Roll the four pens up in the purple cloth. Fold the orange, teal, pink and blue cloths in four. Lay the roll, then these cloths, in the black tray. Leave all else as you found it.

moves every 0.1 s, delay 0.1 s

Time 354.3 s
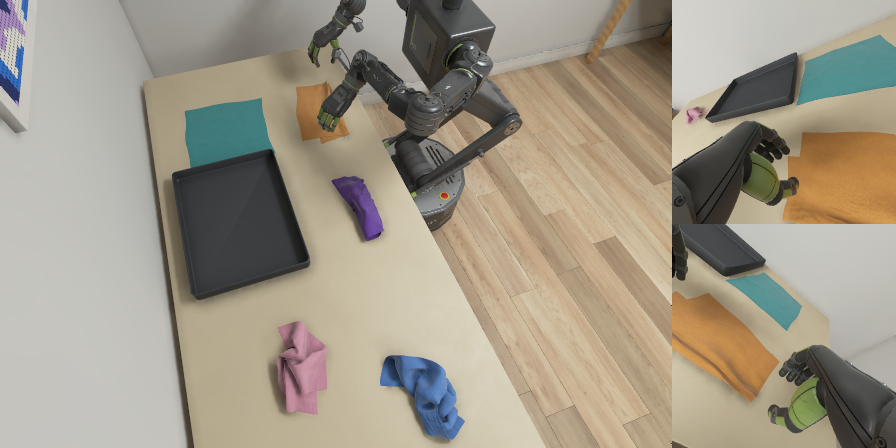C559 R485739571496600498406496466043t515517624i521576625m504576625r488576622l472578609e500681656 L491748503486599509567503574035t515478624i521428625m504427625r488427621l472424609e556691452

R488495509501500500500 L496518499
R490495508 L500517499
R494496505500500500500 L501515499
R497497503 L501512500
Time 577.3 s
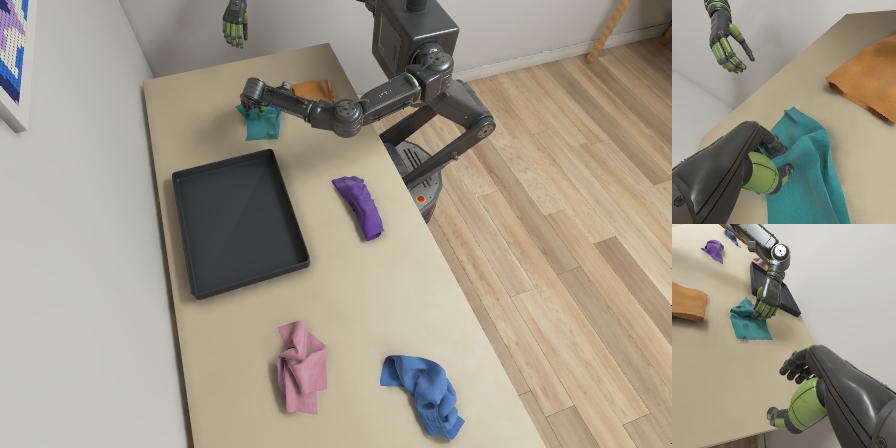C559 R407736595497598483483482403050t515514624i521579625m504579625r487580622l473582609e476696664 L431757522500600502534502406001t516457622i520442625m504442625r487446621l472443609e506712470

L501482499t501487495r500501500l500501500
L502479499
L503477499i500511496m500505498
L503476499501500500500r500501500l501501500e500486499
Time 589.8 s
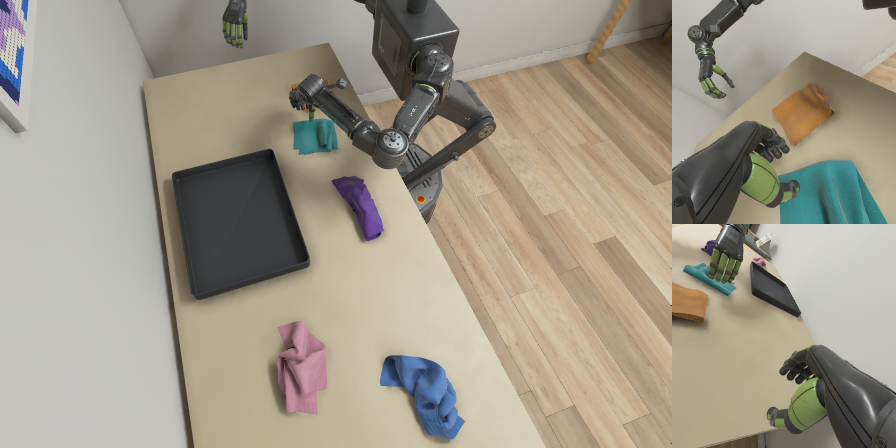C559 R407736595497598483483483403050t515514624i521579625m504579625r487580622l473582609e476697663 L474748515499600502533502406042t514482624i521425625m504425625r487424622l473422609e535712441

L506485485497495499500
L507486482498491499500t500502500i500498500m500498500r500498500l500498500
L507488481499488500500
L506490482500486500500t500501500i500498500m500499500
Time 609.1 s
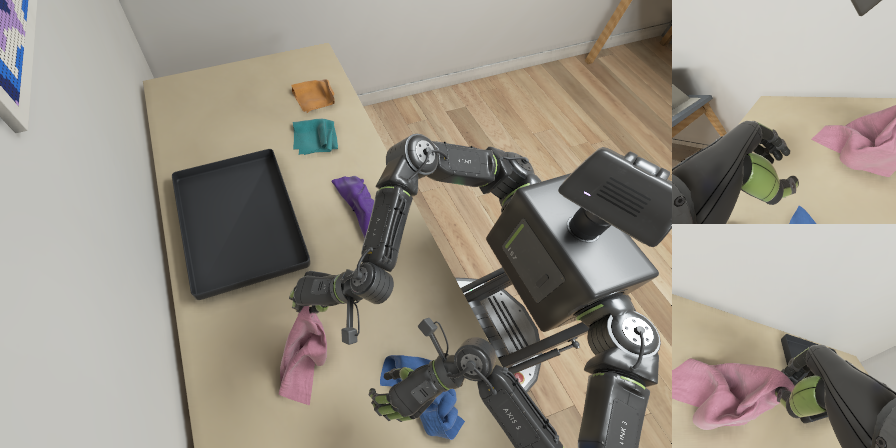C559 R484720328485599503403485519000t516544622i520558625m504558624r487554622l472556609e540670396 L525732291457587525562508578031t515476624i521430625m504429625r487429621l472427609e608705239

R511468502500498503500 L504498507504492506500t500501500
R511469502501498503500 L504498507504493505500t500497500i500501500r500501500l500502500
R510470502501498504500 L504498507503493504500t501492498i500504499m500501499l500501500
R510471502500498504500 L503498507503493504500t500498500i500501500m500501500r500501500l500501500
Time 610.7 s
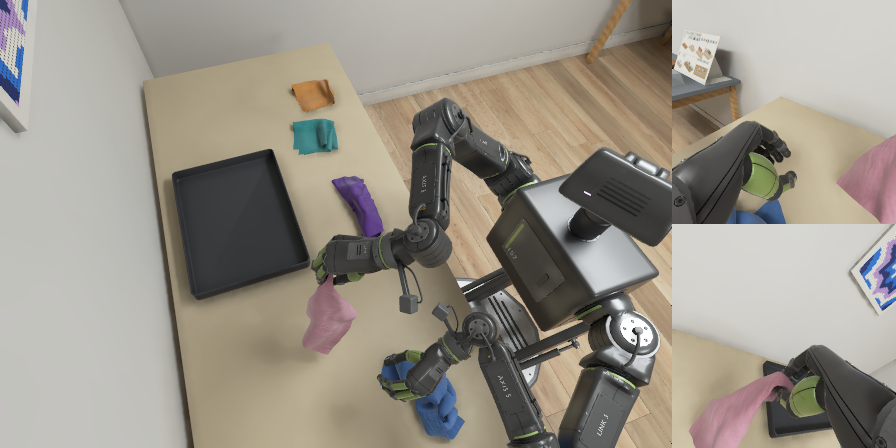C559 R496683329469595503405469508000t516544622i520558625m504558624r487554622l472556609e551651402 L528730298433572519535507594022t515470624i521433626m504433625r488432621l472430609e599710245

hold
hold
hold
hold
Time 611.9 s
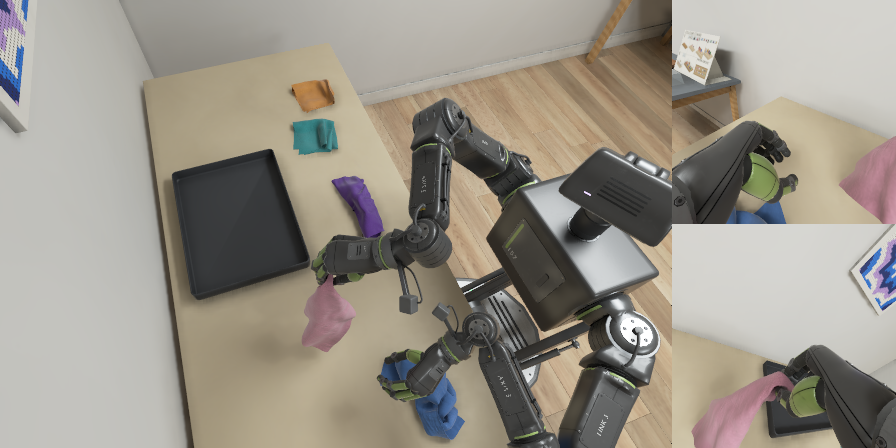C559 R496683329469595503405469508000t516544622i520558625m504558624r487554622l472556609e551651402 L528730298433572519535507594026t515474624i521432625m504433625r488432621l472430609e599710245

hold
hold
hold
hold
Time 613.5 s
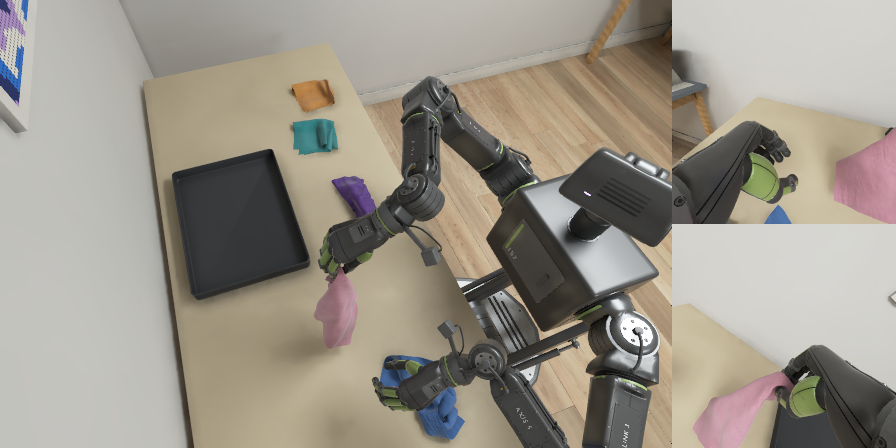C559 R502683334477597490412475460000t516544622i520558625m504558624r487554622l472556609e548656425 L526728295444573538562507578026t515474624i521432625m504433625r488432621l472430609e614709236

R506499507501483498500 L497498497500511500500
R506498507501482498500 L497497497500511500500
R506498507500482498500 L497498498499512500500
R506498507500483498500 L497498499499512500500e511496496
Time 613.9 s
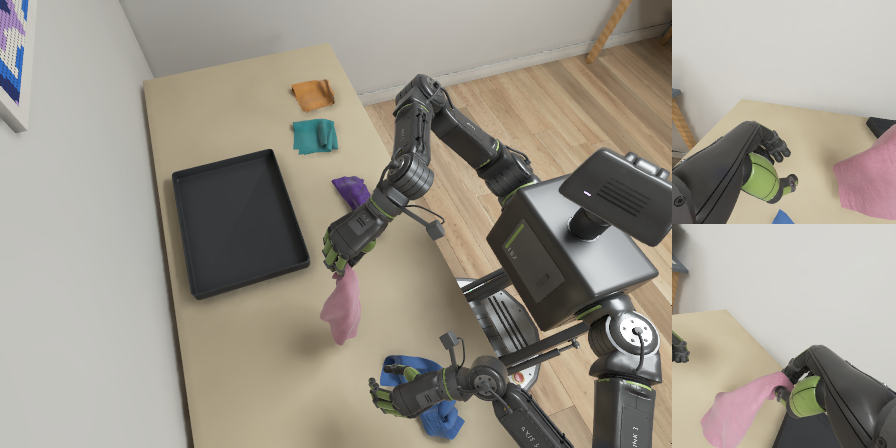C559 R504683336482598487423478441000t516544622i520558625m504558624r487554622l472556609e546660431 L524728294451574546573507568026t515474624i521432625m504433625r488432621l472430609e618709235

R506499507501483499500 L496498498500511500500
R506498507501482499500 L496498498500511500500
R506499507501482498500 L497499499499511500500
R506498507501483499500 L496498499499512500500
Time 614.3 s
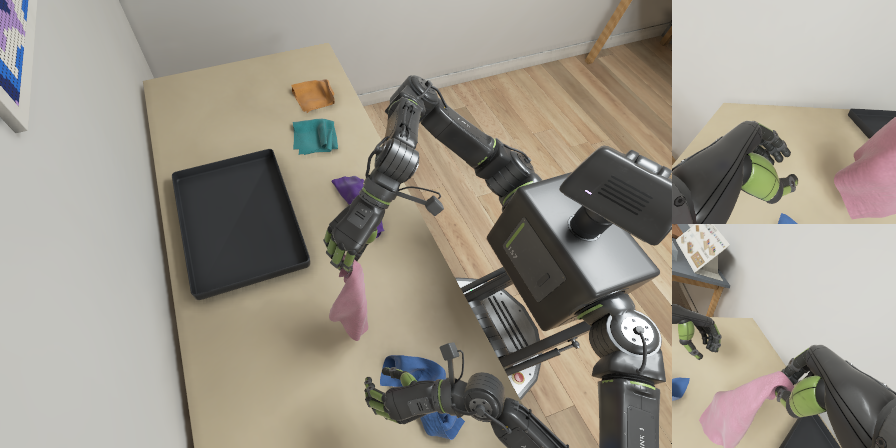C559 R507683339489598484443481420000t516544622i520558625m504558624r487554622l472556609e543667437 L523728293461574554585507552026t515474624i521432625m504433625r488432621l472430609e622708233

R506498507502483499500 L496498499500512500500
R507499506502482499500 L496498499500511500500
R507499506502482499500 L495498500499511500500
R506498507502482499500e498507498 L495498500499512500500
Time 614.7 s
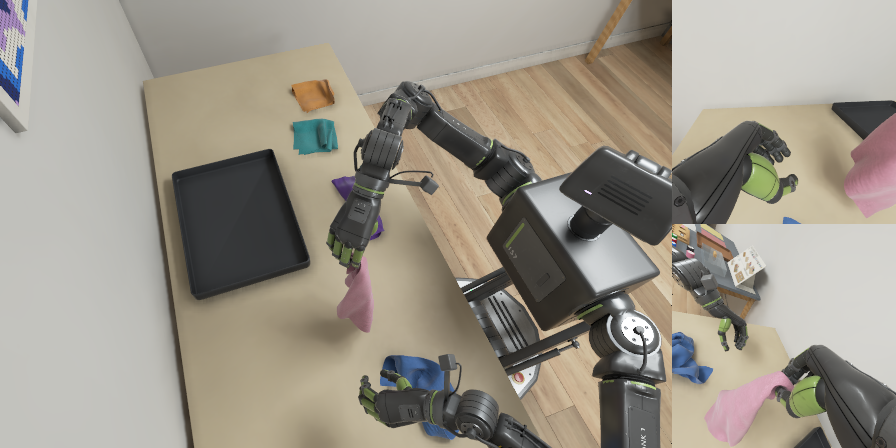C559 R509683341494599485463484409000t516544622i520558625m504558624r487554622l472556609e541670438 L521728293470575559592507538026t515474624i521432625m504433625r488432621l472430609e623707233

R506498506502483500500 L496499500500512500500
R506498505501483500500 L496498501500511501500e493498502
R506498505501482500500 L496498501499511501500e493498502
R505499505502482500500 L496498501499512500500
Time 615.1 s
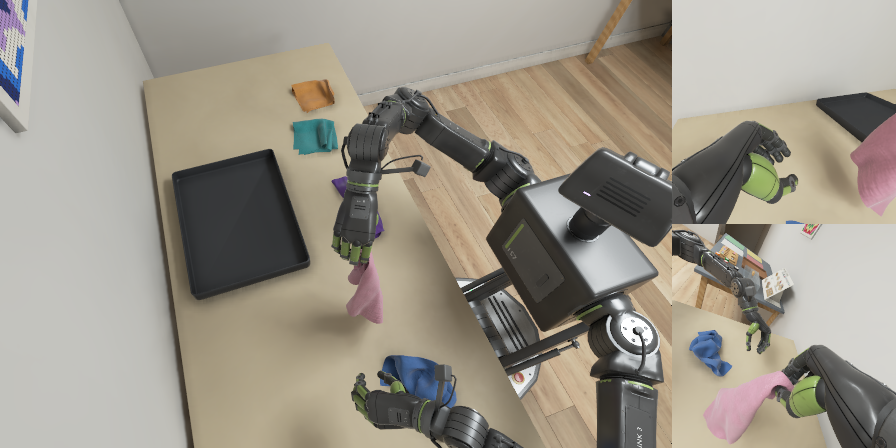C559 R512682344499599486491486401000t516544622i520558625m504558624r487554622l472556609e539674436 L519727293482575563598507519026t515474624i521432625m504433625r488432621l472430609e620707234

R505499504502483500500 L496499501500512500500
R505499504501483500500 L496499501500512500500
R506499504501482500500 L497500502499512500500
R505498504501482500500 L497499503499511500500
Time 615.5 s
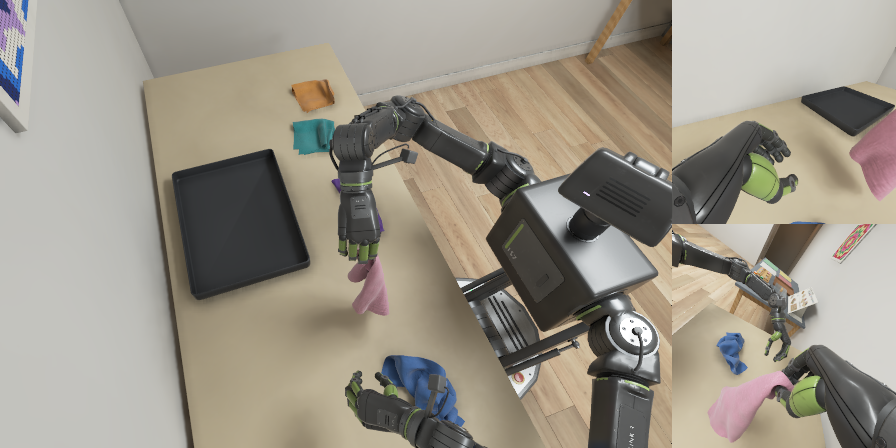C559 R514682345502599488514488402000t516544622i520558625m504558624r487554622l472556609e538675432 L517727294493575566600507503026t515474624i521432625m504433625r488432621l472430609e616709235

R505499504501483500500 L497498504499511500500
R505499504501483501500e498498487 L496498503500511500500
R505499503501483501500 L496499504500512500500
R505498503501483500500 L497499505499512501500
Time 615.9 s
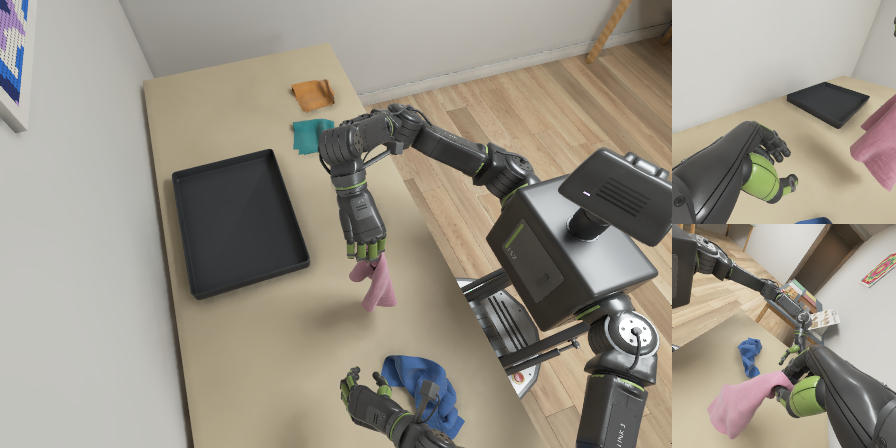C559 R516682347504600491540490409000t516544622i520558625m504557624r487554622l472556609e536676426 L516727295504575566599507486026t515474624i521432625m504433625r488432621l472430609e610711238

R504499503501482500500 L497499505499511501500
R504499503501482501500 L496499505500511500500
R505499502501483501500 L496499505500511500500
R505499502501483501500 L497499506499511500500
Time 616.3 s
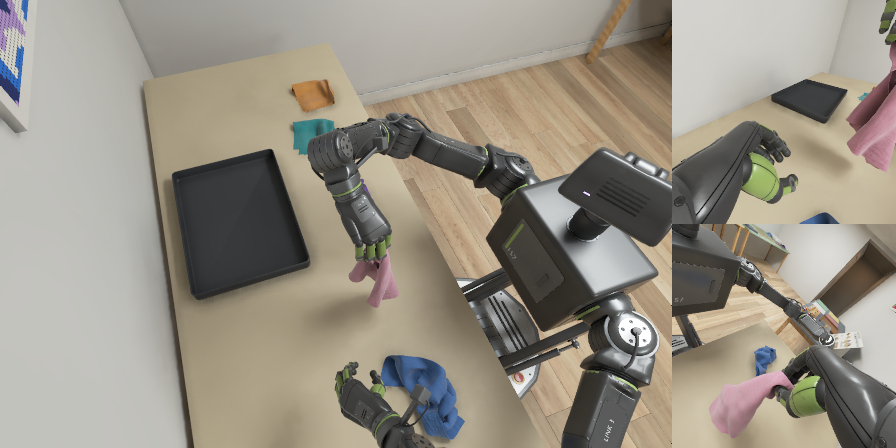C559 R517682347505600493563492423000t516544622i520558625m504557624r487554622l472556609e535676419 L515727297515576563595507469026t515474624i521432625m504433625r488432621l472430609e603712242

R503499502501486500500 L498499505499509500500
R502499502501490500500 L498499504499506500500
R502499501 L500498502500503500500
L501498501
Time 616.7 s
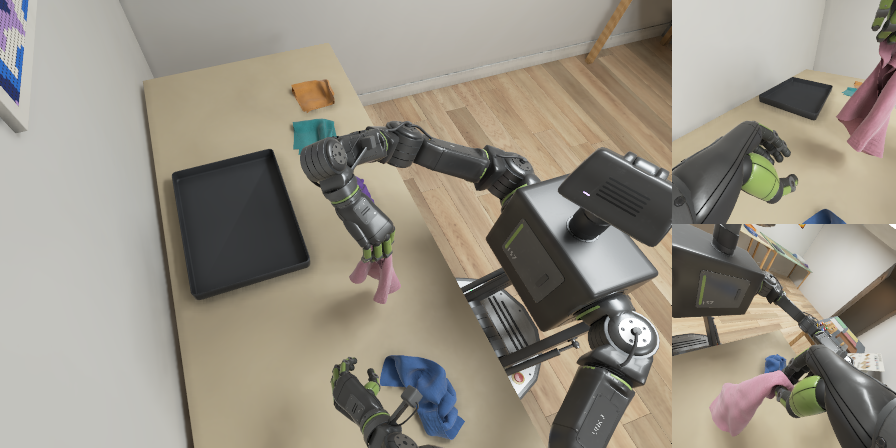C559 R518682348506600496576493436000t516544622i520558625m504557624r487554622l472556609e535675412 L514727298523576560590507458026t515474624i521432625m504433625r488432621l472430609e596712247

hold
hold
R501499501
hold
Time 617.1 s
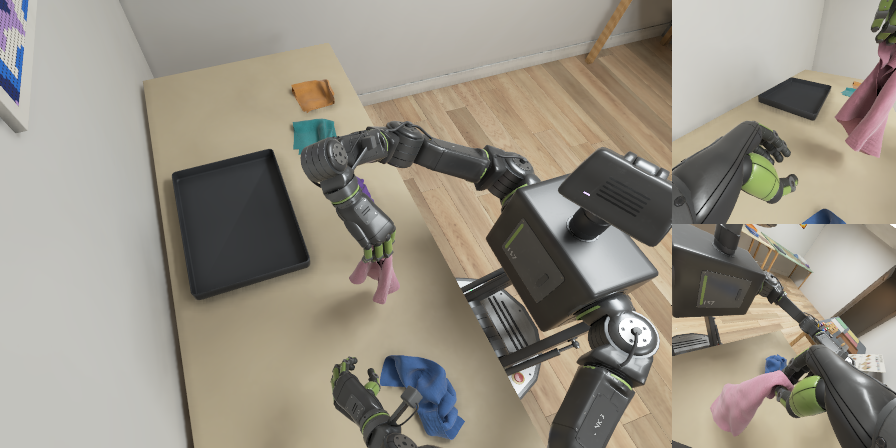C559 R519682348506600496576493435000t516544622i520558625m504557624r487554622l472556609e535675411 L514727298523576561590507458026t515474624i521432625m504433625r488432621l472430609e596712247

hold
hold
hold
hold
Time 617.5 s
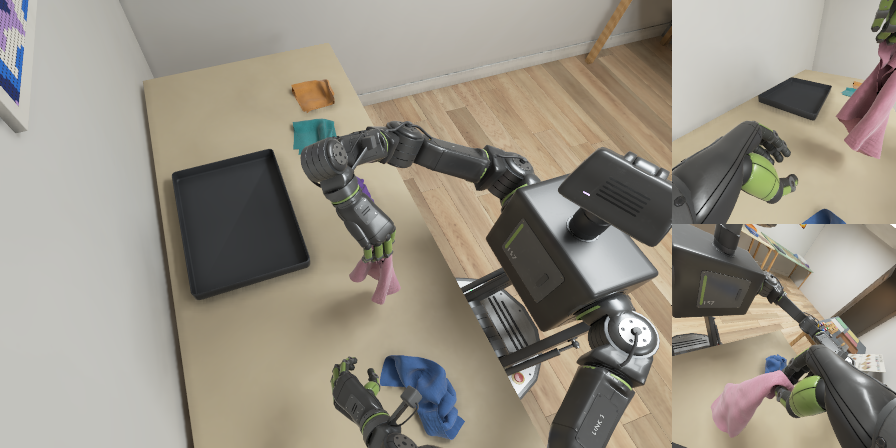C559 R519682348506600496576493435000t516544622i520558625m504557624r487554622l472556609e535675411 L514727298523576561590507458026t515474624i521432625m504433625r488432621l472430609e596712247

hold
hold
hold
hold
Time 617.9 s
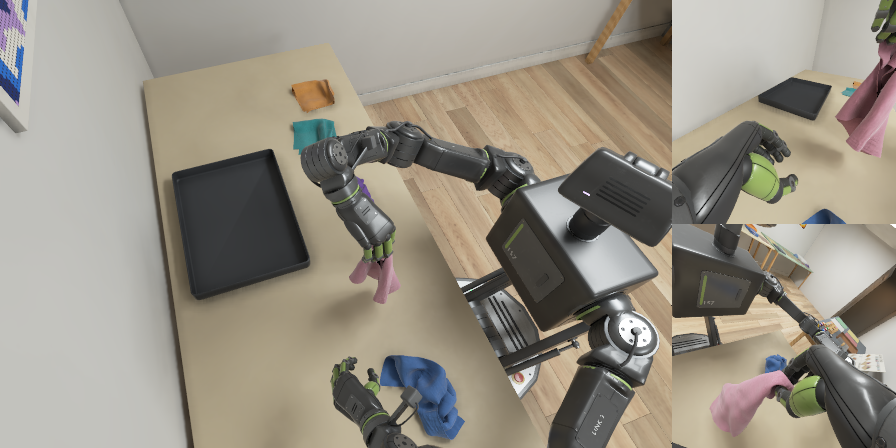C559 R519682348506600496576493435000t516544622i520558625m504557624r487554622l472556609e535675411 L514727298523576561590507458026t515474624i521432625m504433625r488432621l472430609e596712247

hold
hold
hold
hold
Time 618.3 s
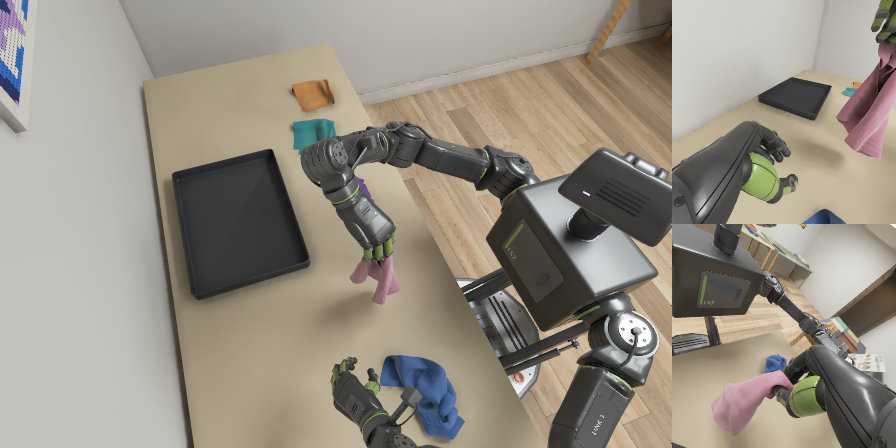C559 R519682348506600496576493435000t516544622i520558625m504557624r487554622l472556609e535675411 L514727298523576561590507458026t515474624i521432625m504433625r488432621l472430609e596712247

hold
hold
hold
hold
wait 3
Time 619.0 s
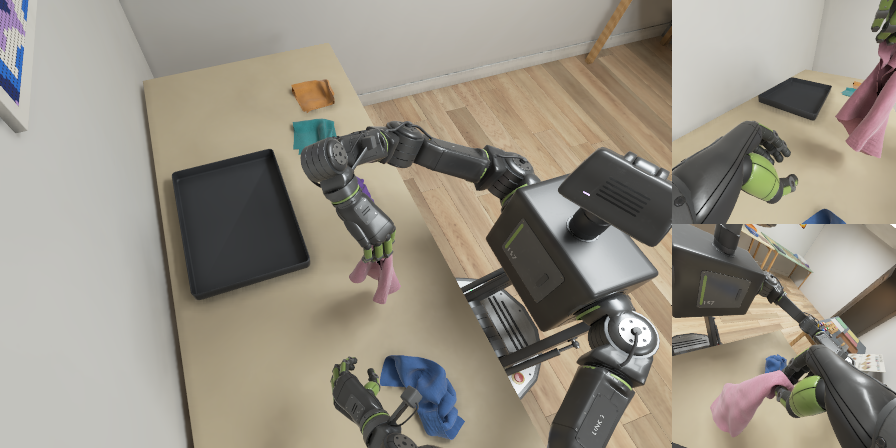C559 R519682348506600496576493435000t516544622i520558625m504557624r487554622l472556609e535675411 L514727298523576561590507458026t515474624i521432625m504433625r488432621l472430609e596712247

hold
L501499501
R500497500499501500500 L503500501502498499500
R498495498498503499500 L505501502504495498500
R497493496498505498500 L507502502506492497500
R496491494498507497500 L509503502507490496500
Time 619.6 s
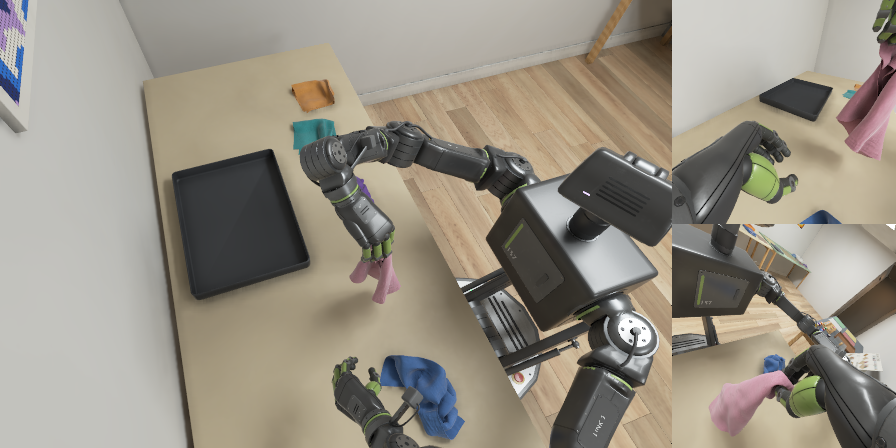C559 R518681347506600494575491434000t516544622i520558625m504557624r487554622l472556609e535675411 L514727299522574564592507461026t515474624i521432625m504433625r488432621l472430609e598713246

R496490494497508497500 L510503503509489496500e521506488
R496490495496507497500 L511503504509489497500
R495490495496507497500 L511503504509489497500
R495490494496508497500 L511503505509489497500
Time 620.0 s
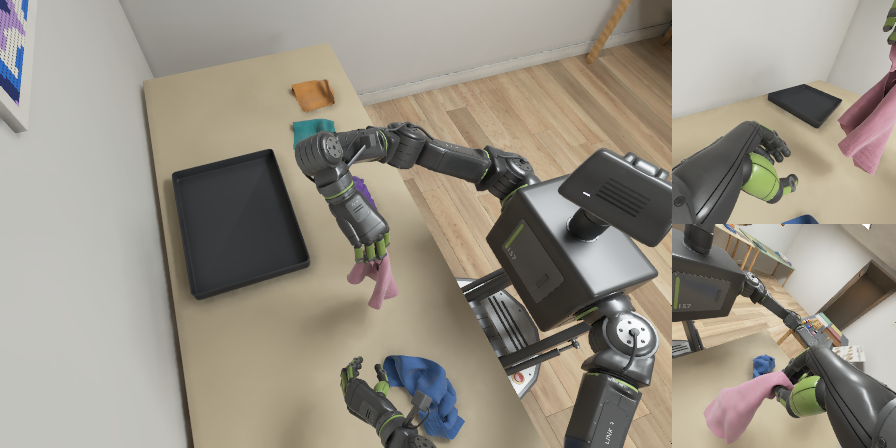C559 R516677344510599489567485427000t516544622i520558625m504557624r487554622l472556609e536674410 L518729300515565575597505477026t515474624i521432625m504433625r488432621l472430609e607716240

R495491494497508497500e502495499 L511504505510489498500
R495491494497508497500 L511504505510489499500
R496490494496508498500 L511504505509489500500
R495490495496508498500 L512504506509488500500
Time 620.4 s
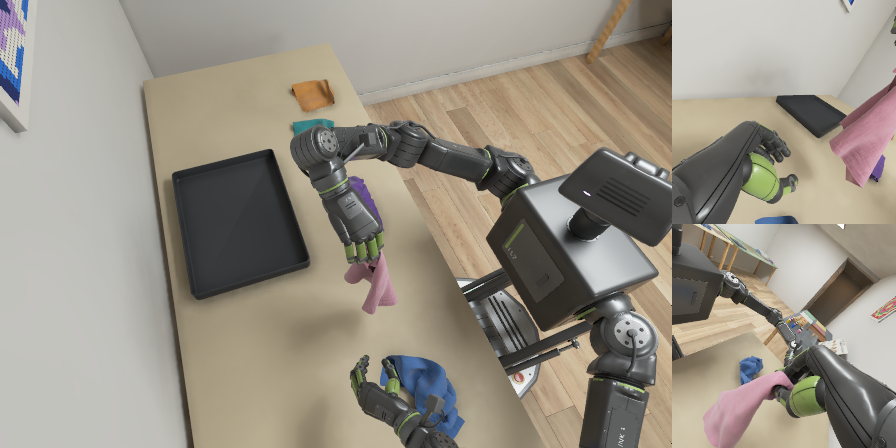C559 R513674341513598483557478420000t516544622i520558625m504557624r487554622l472556609e536672409 L522730302503553585600504494026t515474624i521432625m504433625r488432621l472430609e617719236

R495490495496508498500 L512504508509488500500
R496490494495508498500 L511504509509489501500
R496491495495507498500 L510504509510489501500
R495491496496507498500 L510504509510490501500
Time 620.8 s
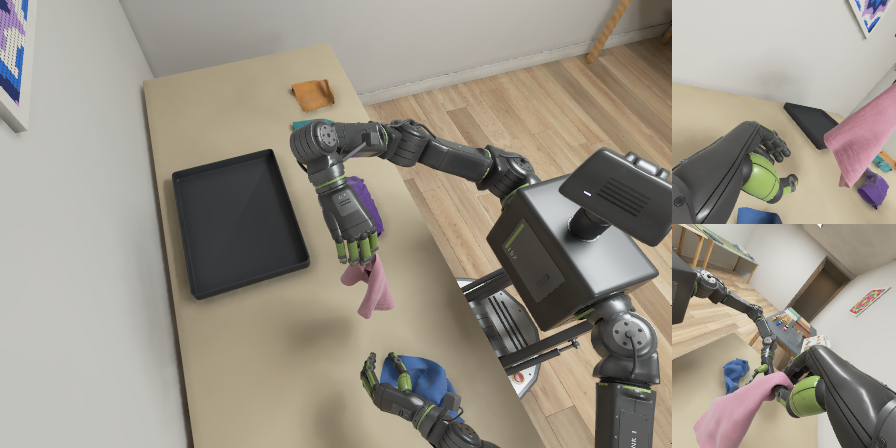C559 R511669337513596474545471416000t516544622i520558625m504557624r487554622l472556609e536672410 L527732306485539591599503515026t515474624i521432625m504433625r488432621l472430609e628720233

R496493496497506498500 L508503508507492501500
R498494497497505499500 L507501508506494501500
R499495498498504499500 L508501509505496500500e504501499
R499495499498503499500 L507502508505496500500e507522503
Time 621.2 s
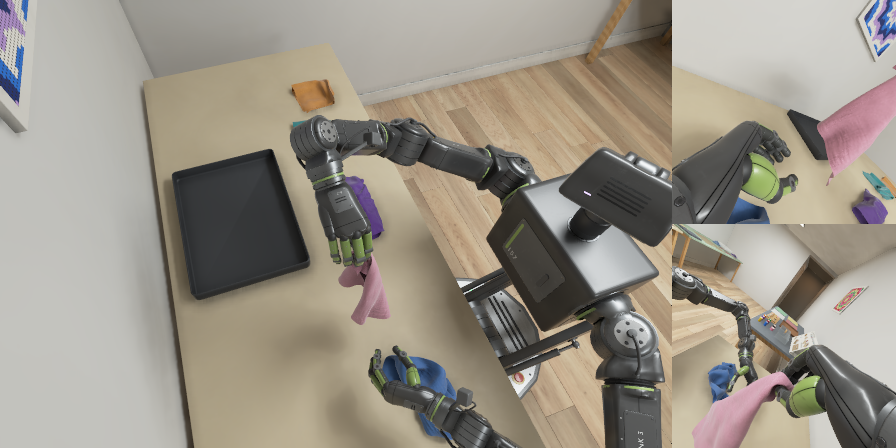C559 R509667335514594469537466414000t516544622i520558625m504557624r487554622l472556609e536672410 L529733308475529592597502525026t515474624i521432625m504433625r488432621l472430609e630716232

R499495498498503499500 L505502506505495500500
R498495498498504499500 L505502505505495500500
R499497499498503500500 L504501503503496500500
R500498501
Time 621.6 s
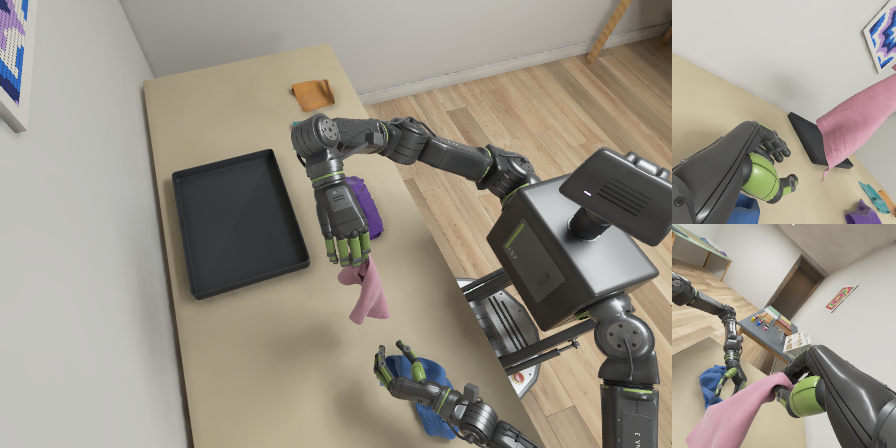C559 R508665334513593466532463413000t516544622i520558625m504557624r487554622l472556609e536672411 L532734311469522592595500532026t515474624i521432625m504433625r488432621l472430609e634727234

hold
hold
hold
hold
